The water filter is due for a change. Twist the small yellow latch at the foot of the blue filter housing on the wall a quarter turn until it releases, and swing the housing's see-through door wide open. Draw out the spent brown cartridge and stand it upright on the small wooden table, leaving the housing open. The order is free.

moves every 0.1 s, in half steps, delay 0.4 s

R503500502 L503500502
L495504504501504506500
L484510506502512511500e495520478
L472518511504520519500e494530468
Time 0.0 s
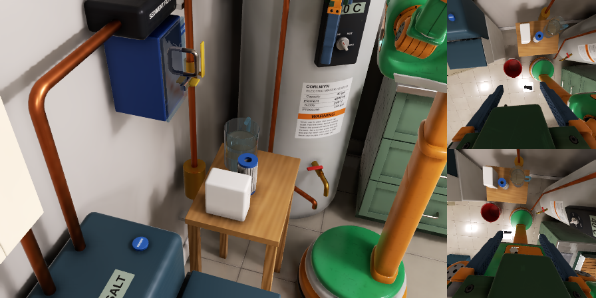C540 R577606512501600501529499596080e604559554 L551604440500600501530500596080e597564428

L464524512506526525500
L460524515505528529500
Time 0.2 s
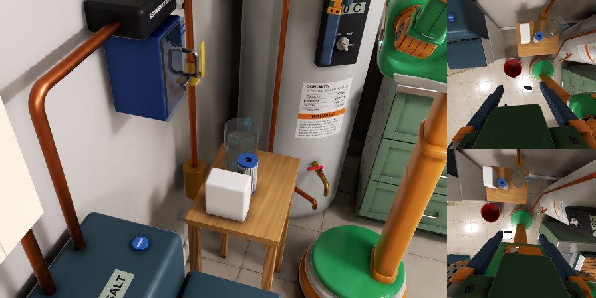C540 R577606512501600501529499596080e604559554 L551605440499600501531500595080e597564428

L460522515503528528500
L462522516502526530500
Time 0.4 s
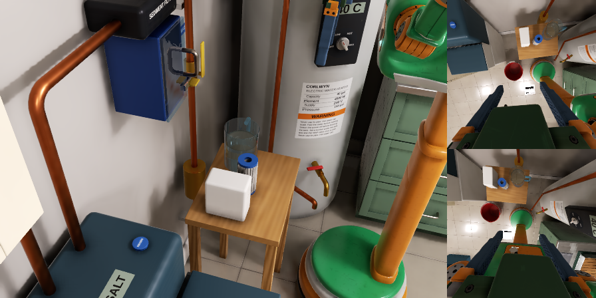C540 R577606512501600501529499596080e604559554 L549606441495600502535500594080e597565427

L463524514500526531500
L461524513500526531500
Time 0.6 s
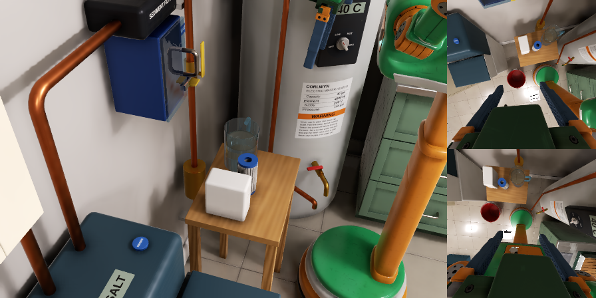C540 R577606512501600501529499596080e604559554 L543609442483598506546503589080e597571421

L463522514498526529500
L464522515497526531500
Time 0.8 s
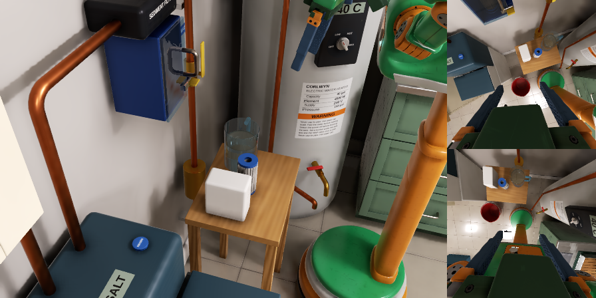C540 R577606512501600501529499596080e604559554 L540611443476597508552506585080e597572420

L464522515494524532500
L465520518494522532500e504540483
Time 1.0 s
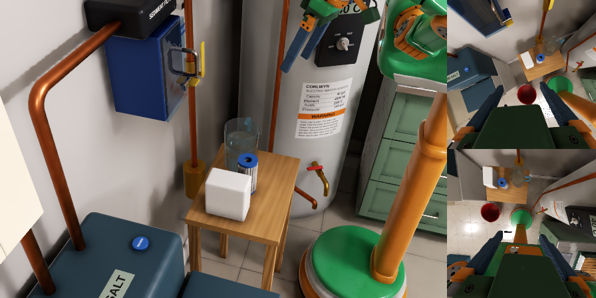C540 R577606512501600501529499596080e604559554 L534615445464593511561514578080e597579415

L467520519494524532500
L468522517491524532500
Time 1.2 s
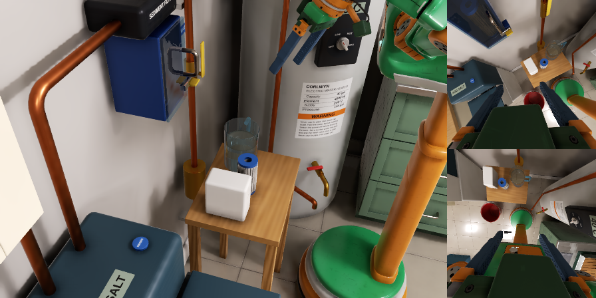C540 R577606512501600501529499596080e604559554 L531617446458590513565520574080e596581414

L469522516491522532500
L470520517489518533500
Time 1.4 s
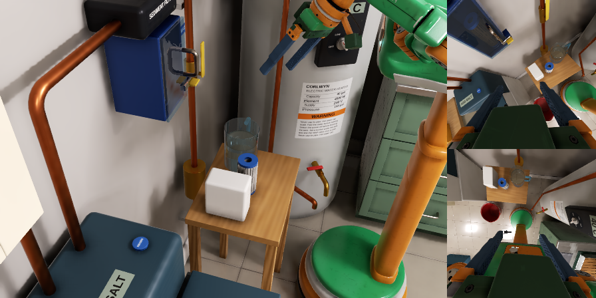C540 R577606512501600501529499596080e604559554 L527619447449584516568529567080e596587411

L471520515489518533500
L473520516489518533500
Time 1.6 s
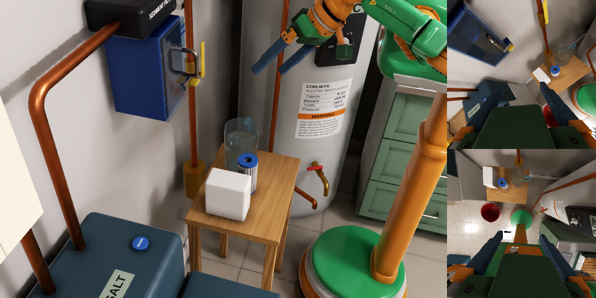C540 R577606512501600501529499596080e604559554 L522622450439577519570541559080e598592410

L473520516487516532500
L475522517486516534500
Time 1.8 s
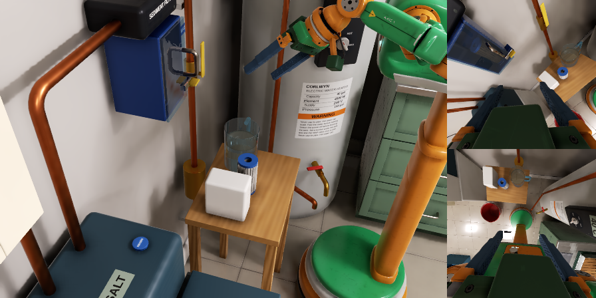C540 R577606512501600501529499596080e604559554 L519624451433572521569548554080e599592409

L475522517486514534500
L478522517486512534500
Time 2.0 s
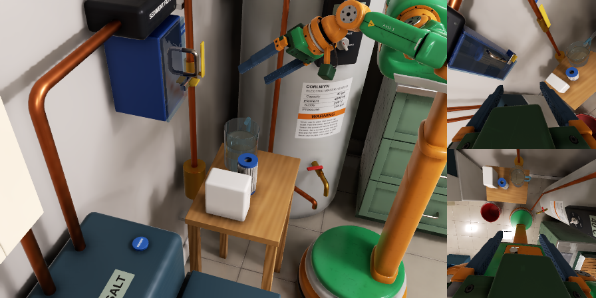C540 R577606512501600501529499596080e604559554 L515627453425562523565561545080e601593409

L478522517483512534500
L479520518482512536500
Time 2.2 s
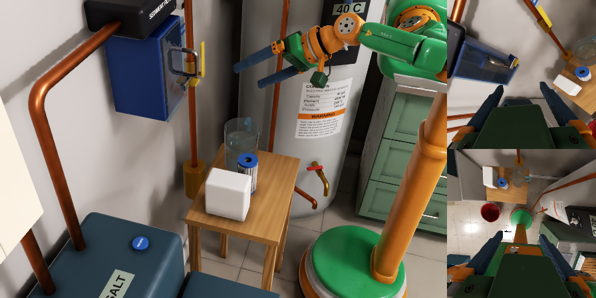C540 R577606512501600501529499596080e604559554 L512629455419554525559571538080e600594409

L481520519482510536500
L480520520482508536500
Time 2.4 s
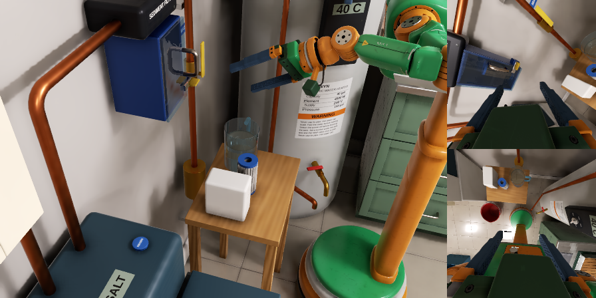C540 R577606512501600501529499596080e604559554 L509631457415545526552579532080e598597408

L481520519480506535500
L483520520480504535500
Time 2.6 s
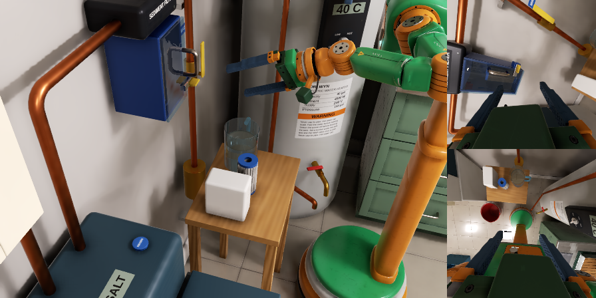C540 R577606512501600501529499596080e604559554 L506634458411536528542587524080e596601408

L483518520482504536500
L485516519484504533500
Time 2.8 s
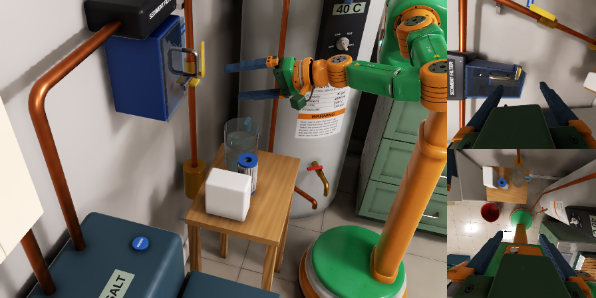C540 R577606512501600501529499596080e604559554 L505635460408528529534592519080e594603408

L489514517486502526500
L495508511489500517500
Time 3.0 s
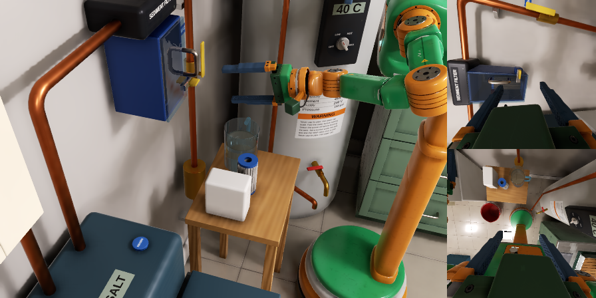C540 R577606512501600501529499596080e604559554 L502638462406518529523597512080e590606409

L501502506
L503498502
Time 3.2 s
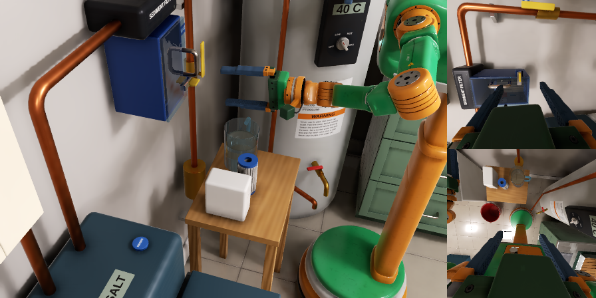C540 R577606512501600501529499596080e604559554 L500640464405506529507600505080e582611411

hold
hold
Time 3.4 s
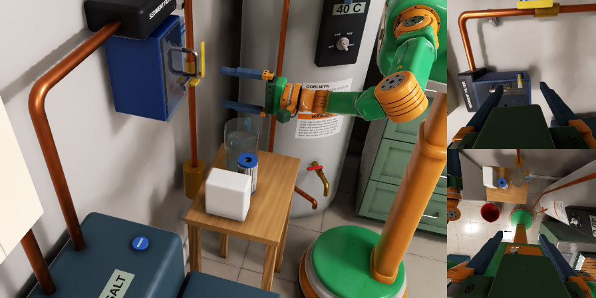C540 R577606512501600501529499596080e604559554 L499641465404501529502600501080e581612412

hold
hold
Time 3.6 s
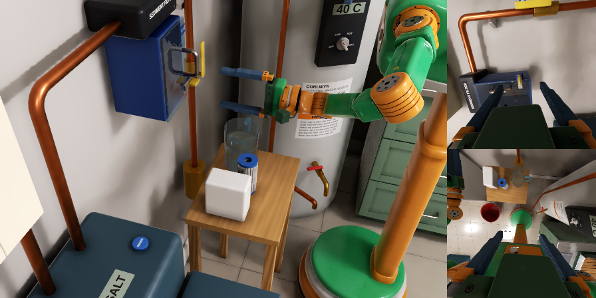C540 R577606512501600501529499596080e604559554 L499641465404500529500600500080e579613413

L503498502
hold
hold
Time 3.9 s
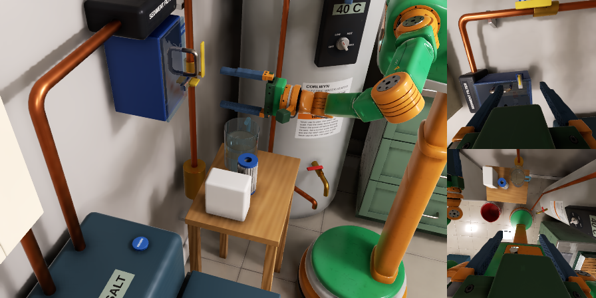C540 R577606512501600501529499596080e604559554 L499641465404500529500600500080e579613413

L501498503500502500460
L486496503500502500460
L473494502500500500460
L463494502500500500478
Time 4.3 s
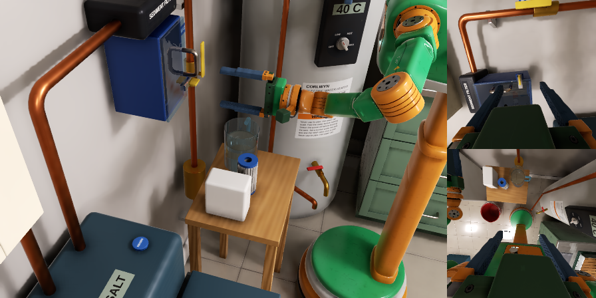C540 R577606512501600501529499596080e604559554 L499641465404500529500600500080e579613413

L457494504
L456494505
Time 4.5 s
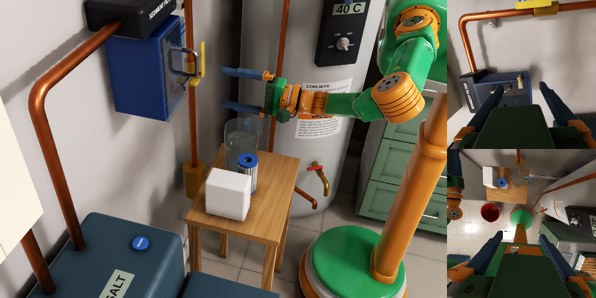C540 R577606512501600501529499596080e604559554 L498641466405500530500600500057e579613413

L460494508
L467496507
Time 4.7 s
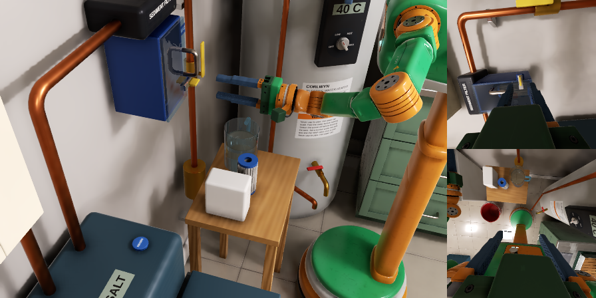C540 R577606512501600501529499596080e604559554 L496640466405500530500600500028e578613414

L474498507
L487498506
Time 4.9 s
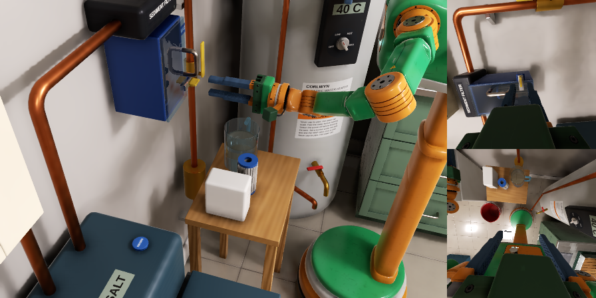C540 R577606512501600501529499596080e604559554 L491640466405500530500600500024e576614415

L498498503
hold
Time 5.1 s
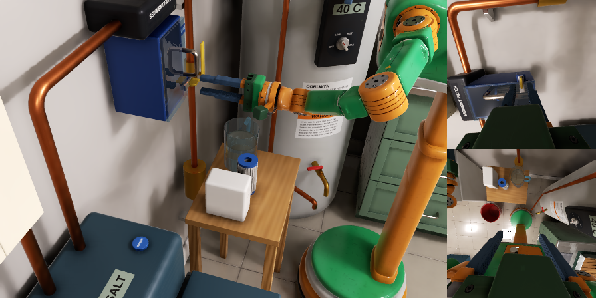C540 R577606512501600501529499596080e604559554 L485639467405500530500600500024e573615417

hold
hold
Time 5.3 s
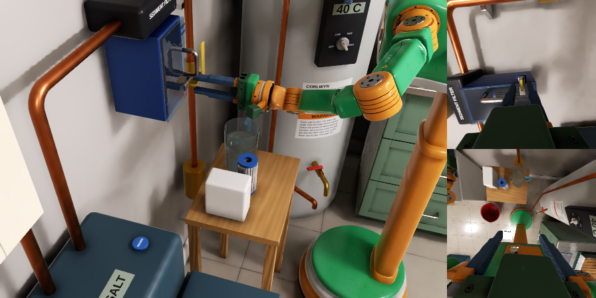C540 R577606512501600501529499596080e604559554 L482639467405500530500600500024e571615418

hold
L503500502499500502476
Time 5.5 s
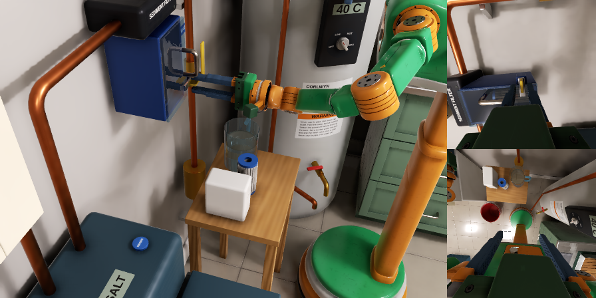C540 R577606512501600501529499596080e604559554 L482639467405500530500600500024e571615418

hold
hold
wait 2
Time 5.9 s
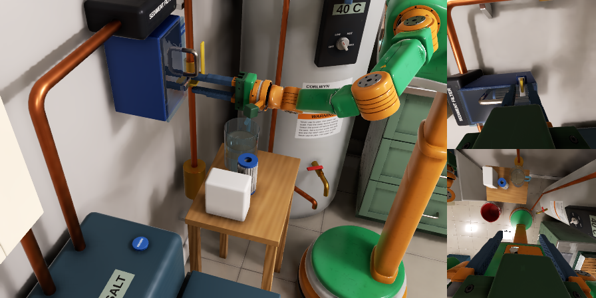C540 R577606512501600501529499596080e604559554 L482639467405500530500600500024e571615418

hold
L502500501504500498500
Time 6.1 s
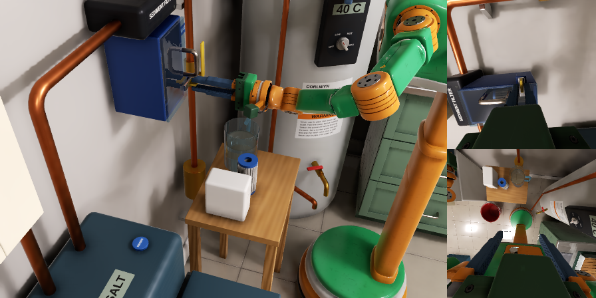C540 R577606512501600501529499596080e604559554 L482640467405500530500600500006e571615418

L503506502511500498500
L503512502518500495500
L502518504523498491500
L504522505525498490500
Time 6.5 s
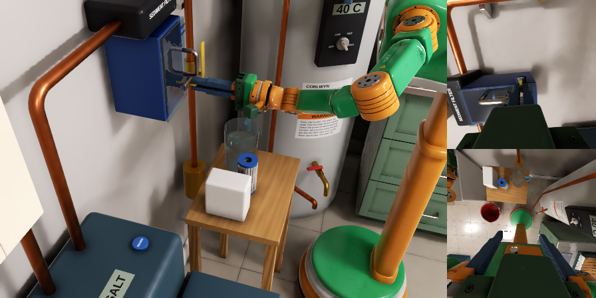C540 R577606512501600501529499596080e604559554 L482640467405500530500600500006e571615418

L503522507524500489500
L505522508527500487500
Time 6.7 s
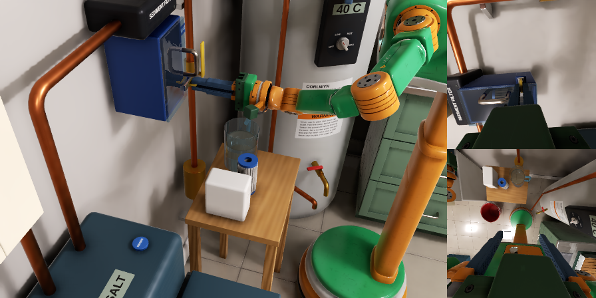C540 R577605512501600501529499596080e604559554 L482640467405499530500600503006e571616418

L505520508529502485500
L505516508531502484500
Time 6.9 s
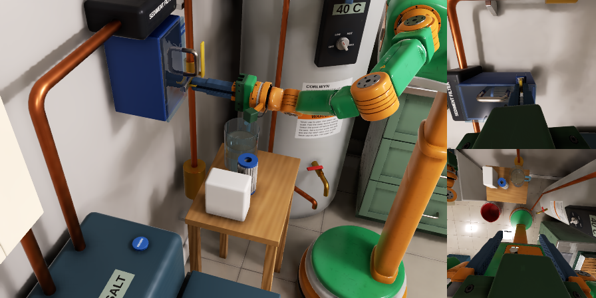C540 R578605512501600501529499596080e604559554 L482640467404498530502599512006e571616419

L505510508534502484500
L504506505536502485500
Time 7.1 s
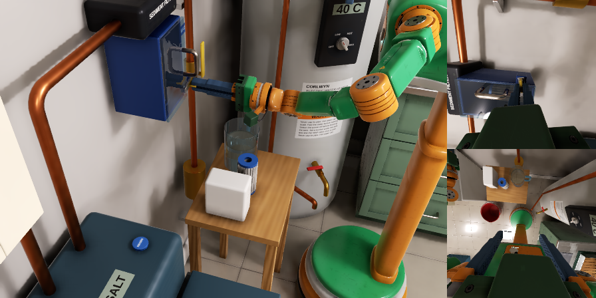C540 R578605512501600501529499596080e604559554 L482640467404497529504598521006e570617419

R501500503 L502502504537502486500
L502502504537500486500
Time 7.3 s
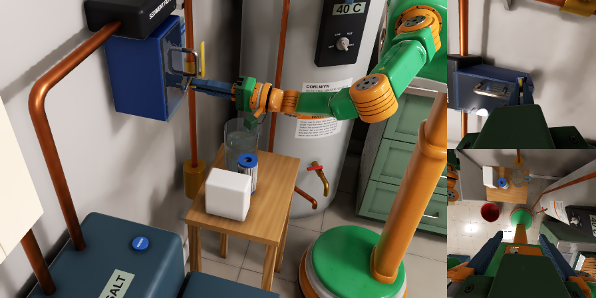C540 R578606512501600501529499596080e604559554 L482640468404498529508594534006e571617419

L502500504539500487500
L504500505540500485500
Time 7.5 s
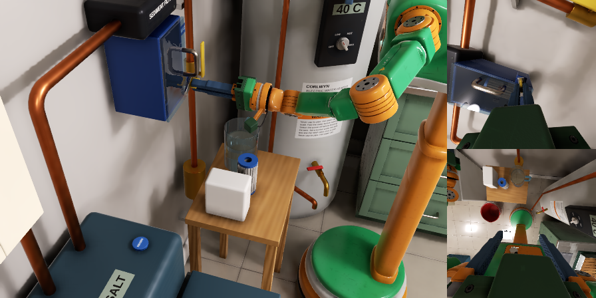C540 R577606512501600501529499596080e604559554 L482641468404498529512589543006e571618419

L504500505540500485500e496496502
L504500505539500487500
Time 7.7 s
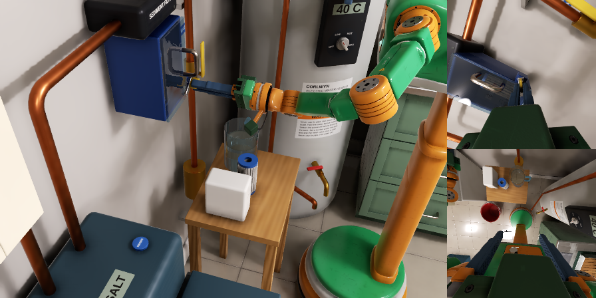C540 R577606512501600501529499596080e604559554 L482641468404499529517580557006e571618419

L504500505539500487500
L504500505539500487500
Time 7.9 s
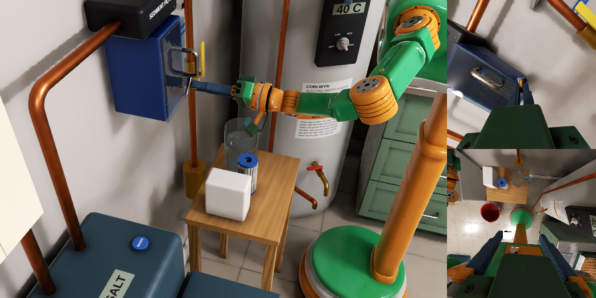C540 R577606512501600501529499596080e604559554 L482641468404499529520570568006e571618419

L504500505539500487500
L504500505539500487500
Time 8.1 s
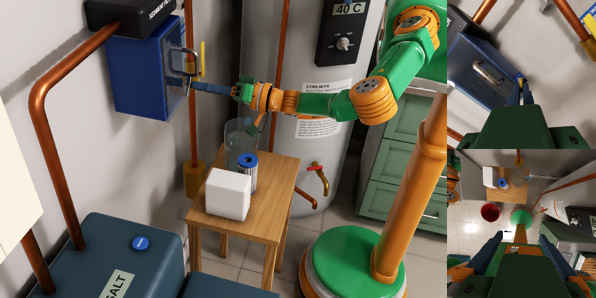C540 R577606512501600501529499596080e604559554 L482642468404500529523562575006e571618419

L504500505539500487500
L503498507538502489500
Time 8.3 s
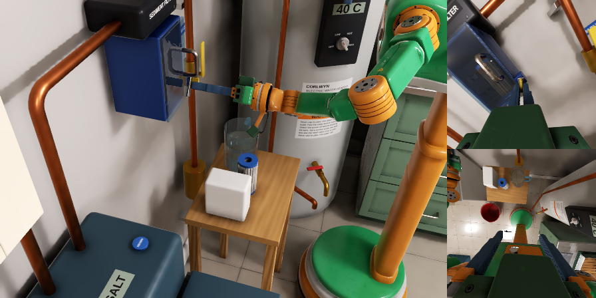C540 R577606512501600501529499596080e604559554 L483642469404499529525549583006e571618419

L503498507538502489500
L504498505530500490500
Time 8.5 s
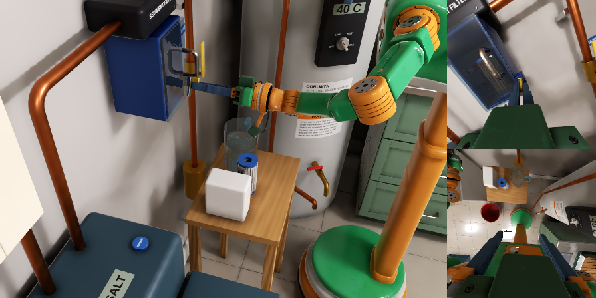C540 R577606512501600501529499596080e604559554 L483642469404500529527536589006e571618419

L502498504515500495500
hold
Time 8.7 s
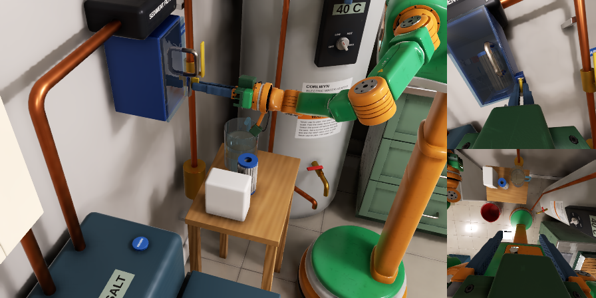C540 R577606512501600501529499596080e604559554 L483642470404500529528518594006e571619419

L503498502
hold
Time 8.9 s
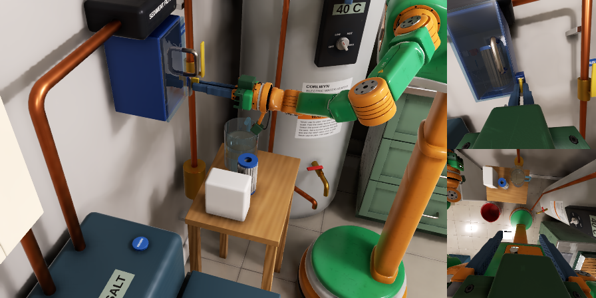C540 R577606512501600501529499596080e604559554 L483642470404500529529507595006e571619419

L503498502500502500522
L506498502
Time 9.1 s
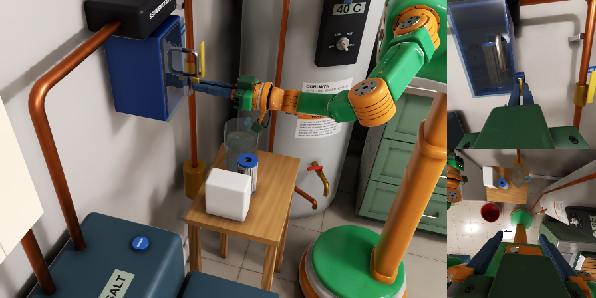C540 R577606512501600501529499596080e604559554 L483642470404500529529500596006e571620419

L513498499500500500500
L522498495
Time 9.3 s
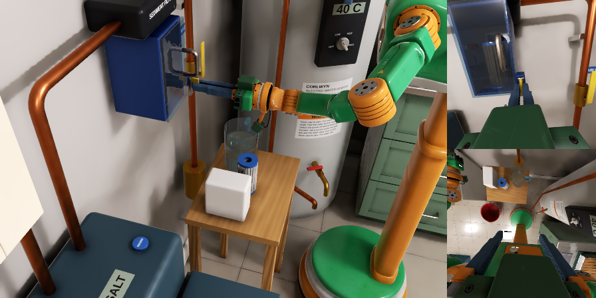C540 R577606512501600501529499596080e604559554 L483642470404500529529500596006e571620419

L531492489500496496500
L541484484499492490500
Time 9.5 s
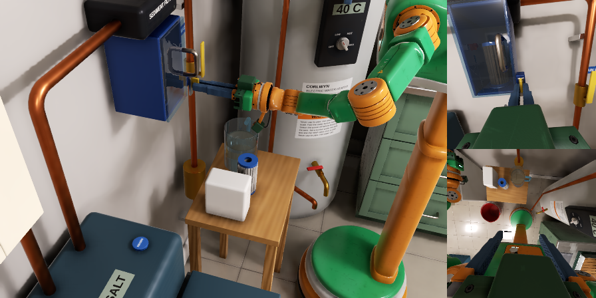C540 R577606512501600501529499596080e604559554 L483642470404500529529500596006e571620419

L539472480497484486500
L529464481496478481500
